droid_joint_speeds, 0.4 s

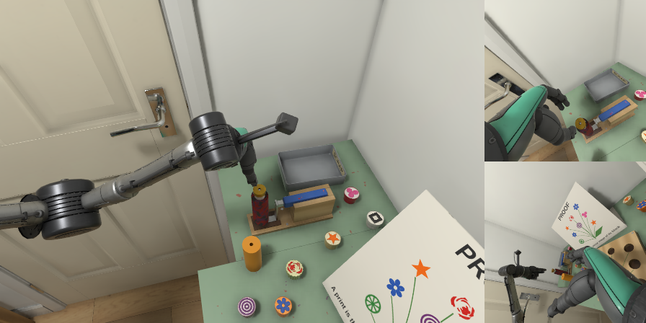R joints 2 22 -8 113 92 -50 42, 440 -46 241, -13 99 10, 95 15 -26, 96, tips 15 -12 123, 21 106 124, 4 106 125, -13 107 122, -28 104 102. L joints 36 27 -11 98 -6 -115 87, 531 377 205, 21 -5 -98, -5 -100 4, 42, tips 15 -18 124, 24 -75 125, 6 -75 125, -10 -40 66, -21 -39 60. Torso joints 319. Base. Camera 473 -11 691, 7 65 -76, 98 -19 -7

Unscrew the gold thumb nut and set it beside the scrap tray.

[0.00, 0.00, 0.00, 0.00, -0.01, 0.00, 0.00, 0.00, 0.000, 0.000, 0.000, 0.000, 0.000, 0.000, 0.000, 0.000, 0.000, 0.000, 0.000, 0.000, 0.000, 0.000, 0.000, 0.18, -0.41, 0.12, -0.47, -0.60, 0.00, -0.55, 0.56, 0.000, 0.000, 0.000, 0.000, 0.000, 0.000, 0.000, 0.000, 0.000, 0.000, 0.000, 0.000, 0.000, 0.000, 0.000, 0.001, 0.000, 0.000, 0.000]
